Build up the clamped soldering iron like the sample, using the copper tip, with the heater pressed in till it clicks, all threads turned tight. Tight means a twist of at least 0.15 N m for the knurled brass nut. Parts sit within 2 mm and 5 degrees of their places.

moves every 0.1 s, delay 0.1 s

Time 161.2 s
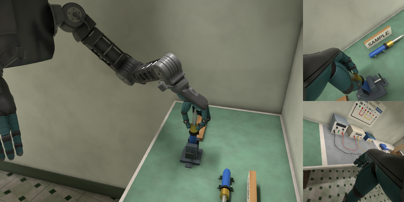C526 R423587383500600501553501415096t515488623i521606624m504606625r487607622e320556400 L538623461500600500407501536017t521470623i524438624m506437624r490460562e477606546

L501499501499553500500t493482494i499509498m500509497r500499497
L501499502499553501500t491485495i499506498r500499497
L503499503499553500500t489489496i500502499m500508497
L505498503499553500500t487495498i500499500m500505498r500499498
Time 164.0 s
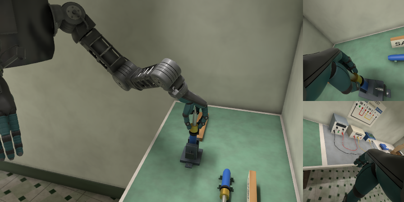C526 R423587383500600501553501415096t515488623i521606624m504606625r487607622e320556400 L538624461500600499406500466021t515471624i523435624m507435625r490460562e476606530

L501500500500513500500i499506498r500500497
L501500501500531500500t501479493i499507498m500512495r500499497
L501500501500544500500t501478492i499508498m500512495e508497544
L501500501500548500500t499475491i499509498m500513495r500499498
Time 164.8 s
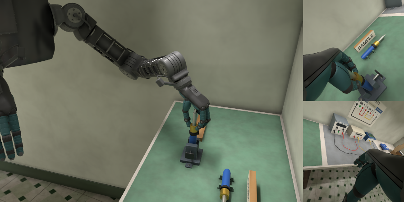C526 R423588383500600501553501415096t515488623i521606624m504606625r487607622e320556400 L538623461501600500421500562018t519470624i524436625m506438625r490458556e480602553

L499499497499549501500
L498499497499549501500
L497499496498549501500t495472489i497516495m501508496
L495499496499550501500t502474490i497520494m501508497
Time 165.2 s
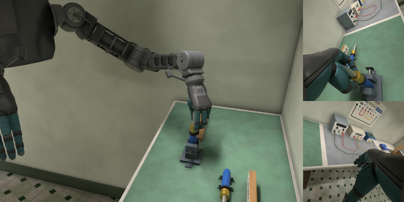C526 R424587383500600501553501415096t515488623i521606624m504606625r487607622e320556399 L540623462502600500480500598009t508463622i524434625m505445622r490457556e485596557

L492500497500550501500t511480492i498517495m500507497
L492501500500550502500i498516495
L495504504501543501500t511489496m499510495
L496504505502532501500t511489496i498513496m499511495
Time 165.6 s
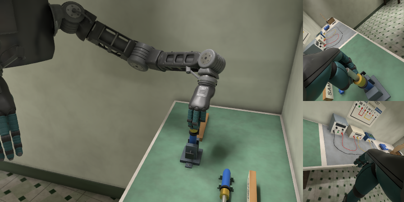C526 R423587382500600500553500415096t515488623i521606624m504606625r487607622e320556400 L539622459501600497549502587000t506449617i523440624m506444623r490457556e490589544

L496504506502525501500
L497505506502523501500t510488495i499514495m499513493
L498505506502523500500i499514495m500514493
L498505506502522500500
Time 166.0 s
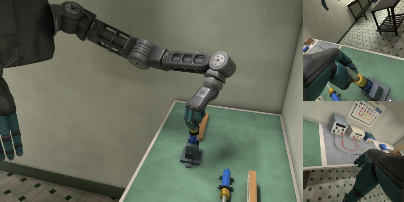C526 R423587382500600500553501415096t515488623i521606624m504606625r487607622e320556400 L538622459500600497577502563000t507448617i523440625m505443625r490457556e492582531

L499504507502516500500
L500504508503508500500t510488495i497514495m498515492
hold
Li497515494m497516492
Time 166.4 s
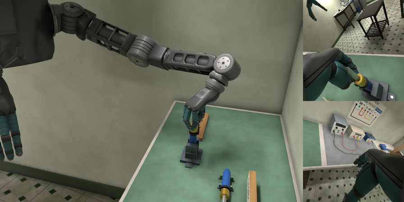C526 R423587382500600500553501415096t515488623i521606624m504606625r487607622e320556400 L538623459500600497588501547000t508448617i523441625m509443625r490457556e492577523

hold
Lt509492497i498512495m497513493r500500501
Lt508507503i500503498m498503496r500502505
Lt506523506i501492500m498491499r500500507
Lt505528507i501490501m499488500r500502508
L501505508502487499500t506533508i501490501r500501505
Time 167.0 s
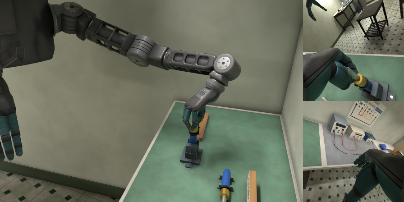C526 R423587382500600500553501415096t515488623i521606624m504606625r487607622e320556400 L538623459500600497588501547000t508449617i523439624m507440625r490458560e492577522

L502505508502466500500t508536508i500495500r500501503
L502507510502453501500t511536507i500499500
L499508508501449501500t514529503
L499501500500449500500t503500500
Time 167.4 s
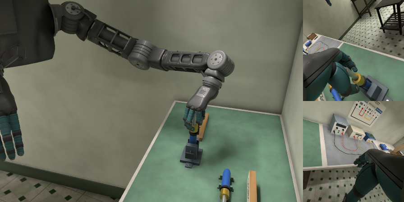C526 R424587383500600501553501415096t515488623i521606624m504606625r487607622e320556399 L539623461501600499563500578038t514483625i524430625m507430626r490459566e491586537

L500498498499449500500t497488500
L501499500499449500500t495486500
L500500501499450500500e489512526
L499500499499450500500
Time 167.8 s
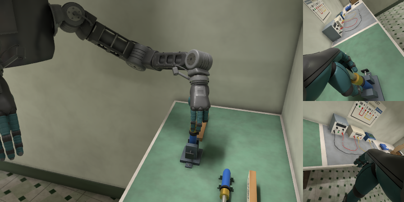C526 R423587383500600501553501415096t515488623i521606624m504606625r487607622e320556399 L539623461501600500492500600035t516480625i524430625m507430626r490459566e487593555

L499500499499450500500
L500500500500450500500
L500501500500449500500
L500500499500449500500
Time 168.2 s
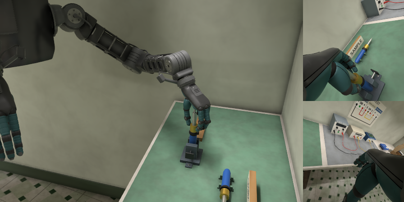C526 R423587383500600501553501415096t515488623i521606624m504606625r487607622e320556400 L538623461501600500427501569032t515477625i524430625m507430626r490459566e483598558

L500500499500449500500t500498500i500501500m499502500
L500500500501449500500t500494500i500505500m499506500
L500501500501449501500i500505500m500505500
L499501499501462500500t500495499i500502500m500502499
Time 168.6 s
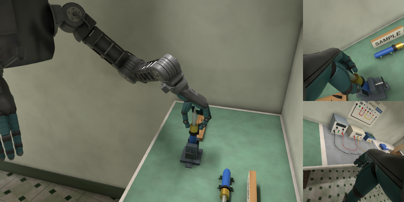C526 R423587383500600501553501415096t515488623i521606624m504606625r487607622e320556400 L539623461501600498400501500028t515475625i524432626m506433626r490459566e479604542

L499500499501483500500t502487496i499504498m500504497r500500498
Lt501497500i500501500m500501500r500500501
Lt501496499i500502500m500503500r500500501
Lt500489497i500505499m500506498r500500499
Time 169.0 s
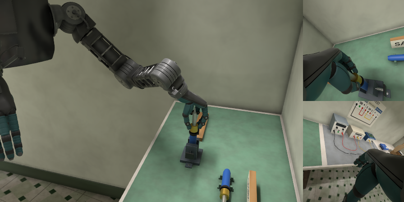C526 R423587383500600501553501415096t515488623i521606624m504606625r487607622e320556400 L538623461501600498406500467022t515472624i523435625m506435625r490459565e477604532

Lt501478493i499509497m500510496r500500497
Lt503469488i498513495m499514494
L501500501500512500500i498513496r500500497
L501500501500530500500t502470488i498513496m499514494r500500497
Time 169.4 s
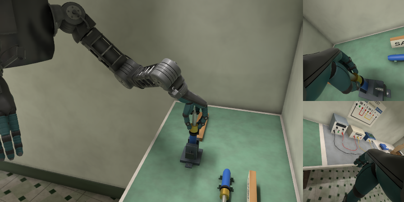C526 R423587383500600501553501415096t515488623i521606624m504606625r487607622e320556400 L538624461500600499405500469018t515470624i524438624m506436625r490459563e478604532

L501500501500542500500r500500497
L501499501500547500500t499470488r500500497
L501499499500548500500
L500499498499548500500t493471488i497514495m501510496r500499497
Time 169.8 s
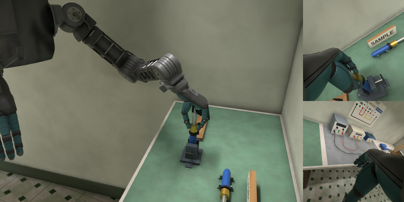C526 R423588383500600501553501415096t515488623i521606624m504606625r487607622e320556400 L538623462501600500404501528016t523469624i524436625m505440624r490459559e480604547

L499499497499548500500t488471488i497516494m501508496
L499499496499548500500t484473489
L498498495499549501500t480474489i498519493r500499499
L497498495498549501500t476476489i498520493m502503498
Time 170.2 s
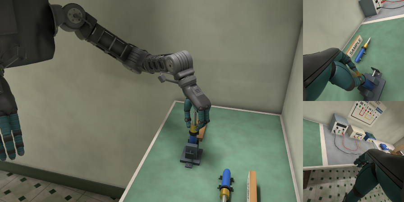C526 R424588383500600501553501415096t515488623i521606624m504606625r487607622e320556399 L539624462501600501444500583011t531465623i523434625m504445623r490458557e483598558

L496498494498549501500
L494498494499549501500t493476489i498523492m501499500r500499500
L492500498500545501500t513484494i498519494m500506498
L495502504500538501500t513492498
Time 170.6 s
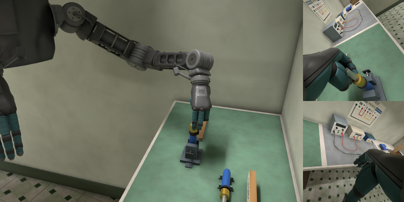C526 R423587382500600500553500415096t515488623i521606624m504606625r487607622e320556400 L539623459502600499510501600000t504448615i523442624m507443623r490457556e488592554

L498503505501533501500m499510496
L497503504501531501500t512490497i498514495m498511495
L496504505501531501500i498516494m498512494
L497504506501532500500m499513493
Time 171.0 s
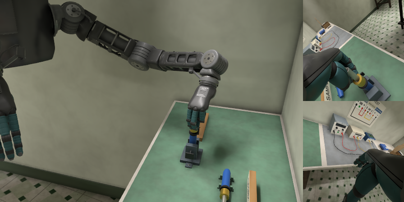C526 R423587382500600500553500415096t515488623i521606624m504606625r487607622e320556400 L539622459501600498554502584000t506448616i522441625m506442625r490457556e491588541

L498504506502532500500t511489496m499514493
L498504506502531500500
L499504507502523500500i498516494
L500503507502511499500t511489495i498516494
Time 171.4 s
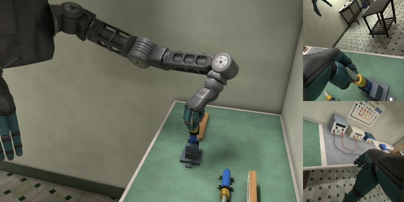C526 R423587382500600500553500415096t515488623i521606624m504606625r487607622e320556400 L538623459500600497585501552000t506448617i523442625m505442625r490457556e492579527

Lm500515492
Lt511488495
hold
Lt510493497i498512495m498512493
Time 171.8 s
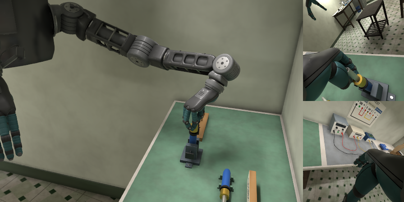C526 R423587382500600500553501415096t515488623i521606624m504606625r487607622e320556400 L537623459501600498588501548000t507447617i523443625m507442625r490457556e492577523

Lt509508503i500502498m499502497r500502504
Lt506524506i501491500m500491499r500501505
Lt505528507i501488501m500489500r500503507
L502504508501487500500t506532508i500488501r500501507
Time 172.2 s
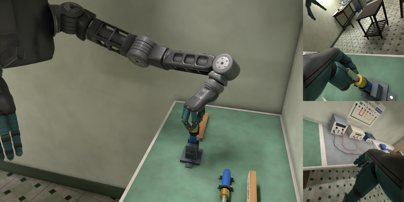C526 R423587382500600500553501415096t515488623i521606624m504606625r487607622e320556400 L537622459501600498588500547000t507451617i524438624m507437624r490458560e492577523

L503505508501467500500t509534508i500495501
L502507508502453501500t513532506i500499500r500500502
L499505504500449501500t512518502
L499500499499449500500t502496500
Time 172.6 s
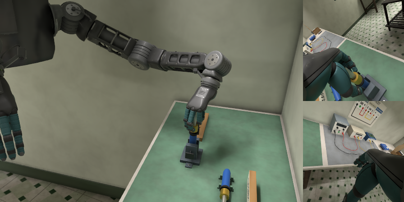C526 R423588383500600501553501415096t515488623i521606624m504606625r487607622e320556399 L538624461501600500554499584042t517487625i524430625m506431625r490460566e492586537

L500498499499450500500t497489500
L500499500499450500500t496489499
L500500500499451500500
L500500499499452500500t499497500
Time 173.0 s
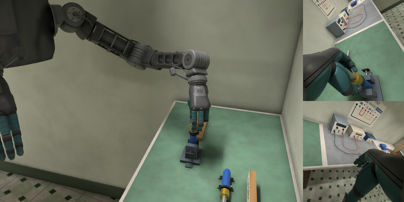C526 R423587383500600501553501415096t515488623i521606624m504606625r487607622e320556400 L538623461501600500475500597032t516477624i524430625m506431625r490460566e487593558

L500500499499451500500
L500500500499450500500
L499501500500449500500
L500500499500449500500
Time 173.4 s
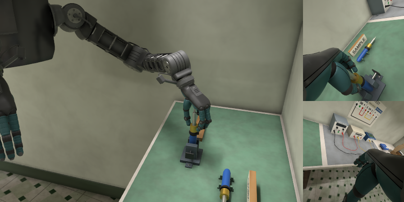C526 R423587383500600501553501415096t515488623i521606624m504606625r487607622e320556400 L538623461501600499417501555031t515476625i524430625m506431625r490460566e484598556

L500500499500449500500
L500501500501449500500t500494500i500505500m500505500
L500501500501449500500
L499500500501461500500t500498500i500505500
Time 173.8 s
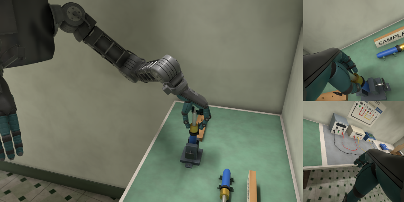C526 R423587383500600501553501415096t515488623i521606624m504606625r487607622e320556400 L539623461501600499400501493026t515474625i524433625m506433625r490460566e481602544

L499500500501481500500t501493498i500501499m500501499r500500499
Lt501489497i499502499m500502499r500500497
Lm500502498
L501500500t501486496i499504499m500505498r500500497
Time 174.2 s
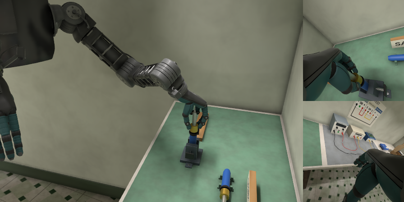C526 R423587383500600501553501415096t515488623i521606624m504606625r487607622e320556400 L538624461501600499406501467022t515472624i523435625m506435625r490460564e479603534

Lt502477492i499509497m500509496r500500497
Lt502472489i499512496m499512495r500500497
L501499500500511501500t502471489i499513496m499513495r500500497
L502499500500532501500r500499497
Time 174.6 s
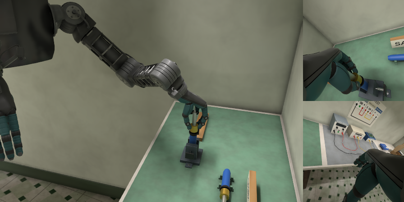C526 R423587383500600501553501415096t515488623i521606624m504606625r487607622e320556400 L538624461501600499405501468019t515470624i524436624m506436624r490460560e479603533

L502499501500548500500
L501499501500553500500r500499498
L501499499500554500500t497471488m501509496e509485544
L500499498500554500500t492472488r500499498
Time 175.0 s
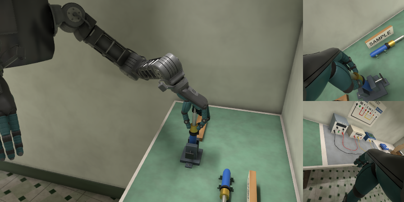C526 R423587383500600501553501415096t515488623i521606624m504606625r487607622e320556399 L539624462501600500410500543016t526469624i524436625m505440623r490458557e482600553

L499499497499553500500t488473489i498514495
L498498496498553501500t483475490i497516495m501506498r499499499
L497498495498553501500t478477490i497517494m501503498
L496498493499553501500e516476494
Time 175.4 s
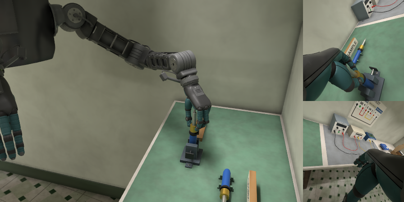C526 R424588383500600501553501415096t515488623i521606624m504606625r487607622e320556399 L539624462501600501455500589014t526467623i523432626m505444622r490457556e486594561

L495498493499549501500i498521492m501499499e517476485
L494498496499542502500t511478492i498518495m500504499e510487478
L494501501500537501500t513488496m500507498
L496503504500535501500t512491498
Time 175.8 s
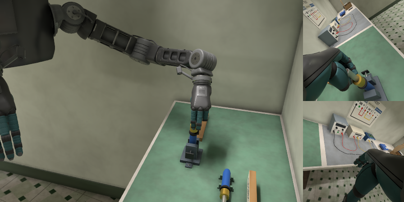C526 R423587382500600500553500415096t515488623i521606624m504606625r487607622e320556400 L539622459502600499519501598000t506449616i522441624m506441623r489457556e491586555

L496504504501535501500t511490497i499513496m500512495
L496504504501534501500t511489496i499515495
L496505505502534501500t511488495m499513494
L496505506502534501500t510487495i498516495m498514494
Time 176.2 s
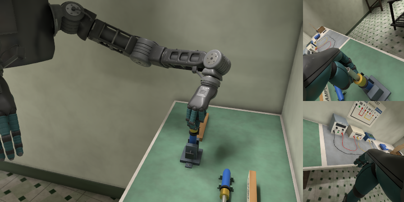C526 R424587382500600500553500415096t515488623i521606624m504606625r487607622e320556400 L539622459501600497563501578000t507449617i523440625m507442624r489457556e493583540

L498505507502529500500
L499504507501517500500i498515494
Lt510487494i498516494m499515493
L500504508
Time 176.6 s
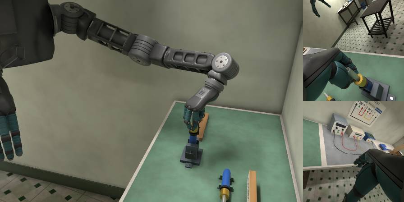C526 R423587382500600500553501415096t515488623i521606624m504606625r487607622e320556400 L538622459501600497585501553000t507448618i523442625m506442625r489457556e493577527

Lt510486494
L501504508502500500500t510488495i498514494m498514493
Lt509502500i499505497m499505496r501501504
L501505508t507521505i500492500m500492499r501503507
Lt505529506i501486500m500486500r501502507
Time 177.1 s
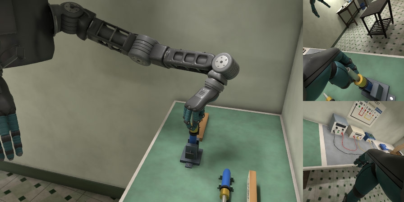C526 R423587382500600500553501415096t515488623i521606624m504606625r487607622e320556400 L538622459501600498585501553000t507449618i524442625m506441625r490458557e493577526

Lt505533508i500486501r500501506
L502504509t507537508i500493501r500500504
Lt510538507i500498500
Lt515533504
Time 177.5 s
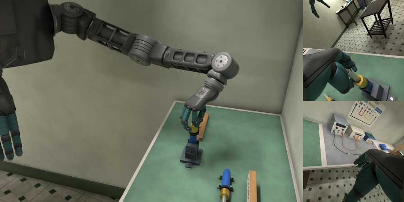C526 R423587382500600500553501415096t515488623i521606624m504606625r487607622e320556400 L538622459501600498585500553022t507464620i524427626m506428625r490460565e493577527

Lt504503501
Lt498490500
Lt496487500
Lt498492499
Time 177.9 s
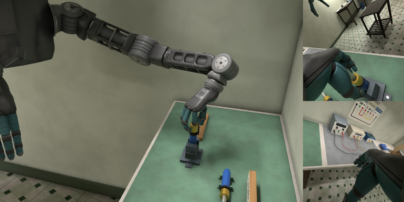C526 R423587383500600501553501415096t515488623i521606624m504606625r487607622e320556400 L538624461501600499585500553045t517487625i524427625m506428625r490460566e493577527

hold
Lt500498500
Lt500497500i500503500m500504500
Lt500496500i500505500m500505500
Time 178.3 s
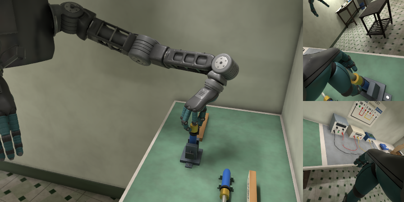C526 R423587383500600501553501415096t515488623i521606624m504606625r487607622e320556400 L538624461501600499585500553037t515479624i524427625m506428625r490460566e493577527

Lt500495500m500505500
Lt500496500i500505500m500505500
Lt500496500i500505500m500505500
Lt499496500i500505500m500506500
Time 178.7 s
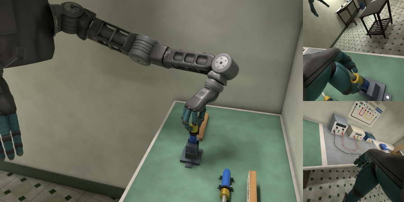C526 R423587383500600501553501415096t515488623i521606624m504606625r487607622e320556400 L538624461501600499585500553026t516474624i524433625m506434626r490460566e493577527

Lt499500500i500505500m500506500
Li500505500m500501500
Lt501488497i499504498m500505497r500500499
Lt503473491i498509496m500511494r500500497
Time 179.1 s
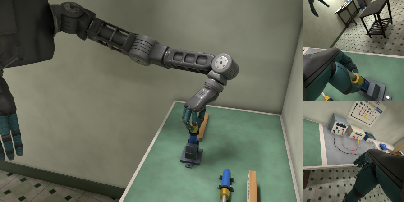C526 R423587383500600501553501415096t515488623i521606624m504606625r487607622e320556400 L538623461501600499585500553022t515475625i524438626m506438626r490460566e493577527

Lt503468488i497512495m499514493
L500500500500490500500t503474491i498511497m499512495r500500497
L500499500500478500500i498511496r500500497
L500499500500471500500t504471489i498513495m500514494r500500497
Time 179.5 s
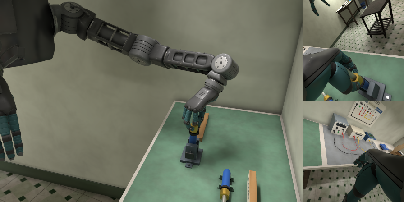C526 R423587383500600501553501415096t515488623i521606624m504606625r487607622e320556400 L538624461501600499582500558018t515471624i524438625m506438625r490460563e493579529

L501499499499468500500t507468487i497514495m500517492r500500497
L501499499499461500500t510465485i497514495m499519491r500499497
L502499499500453500500e495508550
L501500499500449500500t507473490i497511496m498514493r500499498
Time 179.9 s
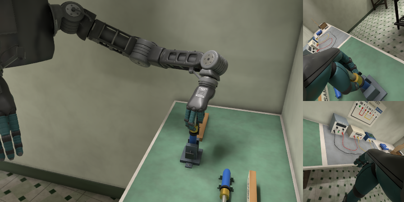C526 R423587383500600501553501415096t515488623i521606624m504606625r487607622e320556400 L538623461501600499537500593018t514471624i524439625m507438625r490459558e492586551

L499500499499449500500t505470488i497513495m499514493e488514533
L499500499499450500500t505466486i497516494m500516492r499499498e480531513
L499500499499450501500t504465484i498517493m500516492e480531501
L499500499500448501500r500498499
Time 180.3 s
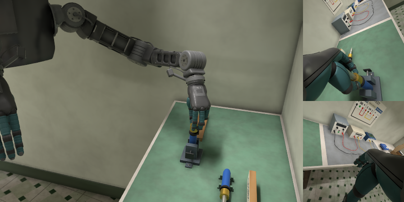C526 R423587383500600501553501415096t515488623i521606624m504606625r487607622e320556399 L538623461501600500473501596018t516471624i523438625m506439625r490458556e487592559

L499500499500446500500r500499500
L500500499500445500500t505465485
L500500498500444500500
L500501498501444501500
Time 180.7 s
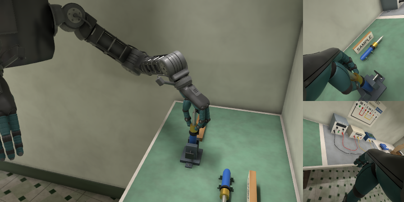C526 R423588383500600501553501415096t515488623i521606624m504606625r487607622e320556400 L538623461501600499413501550017t515471624i525439625m506439625r490457556e482600555

L500501499501444501500
L500500499501452500500
L499500499501473500500
hold
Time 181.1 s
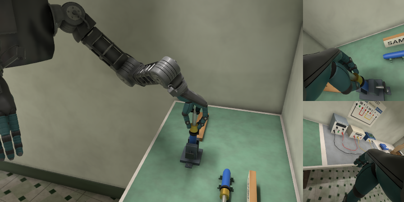C526 R423587383499600501553501415096t515488623i521606624m504606625r487607622e320556400 L538623461501600498403500474017t514471624i525439625m506439625r490457556e478604535

L500500499
hold
L500500499501508500500t504478493i497510497m499511496
L501501499501529500500t501496499i499502499m500502499
